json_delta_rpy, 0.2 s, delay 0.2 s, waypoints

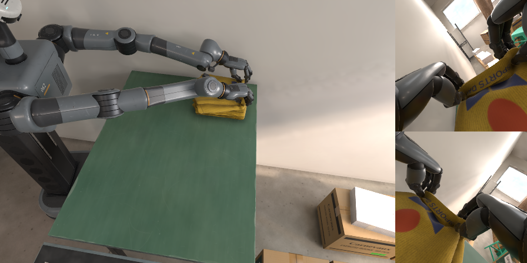R 872 18 97, 37 18 -91, 91 14 39, 7, tips 19 35 123, 24 58 125, 6 59 124, -14 59 121. L 897 151 90, 37 -7 -93, -92 13 -38, 5, tips 13 -38 122, 24 -57 125, 6 -60 125, -14 -59 121. Base. Camera 635 -767 858, 4 63 -78, 100 -4 2

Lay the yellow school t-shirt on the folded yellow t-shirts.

{"right": {"position": {"x": 7.8, "y": -2.1, "z": 5.5}, "rotation": {"roll": 0.7, "pitch": -5.6, "yaw": -0.2}, "grip": 0.33, "thumb": {"thumb_x": -3.5, "thumb_y": -12.5, "thumb_z": 0.7}, "index": {"index_x": 1.3, "index_y": 11.1, "index_z": -0.7}, "middle": {"middle_x": 0.0, "middle_y": 9.8, "middle_z": -0.1}, "ring": {"ring_x": -0.6, "ring_y": 8.3, "ring_z": 0.5}}, "left": {"position": {"x": 8.3, "y": -1.2, "z": 4.9}, "rotation": {"roll": -0.6, "pitch": -5.9, "yaw": 0.1}, "grip": 0.35, "thumb": {"thumb_x": 6.8, "thumb_y": 19.0, "thumb_z": 0.9}, "index": {"index_x": 0.8, "index_y": -11.7, "index_z": -0.4}, "middle": {"middle_x": 0.0, "middle_y": -8.9, "middle_z": -0.9}, "ring": {"ring_x": -1.3, "ring_y": -9.9, "ring_z": 0.0}}, "base": {"forward": -0.1, "left": 0.0, "turn_left": 0.0}}
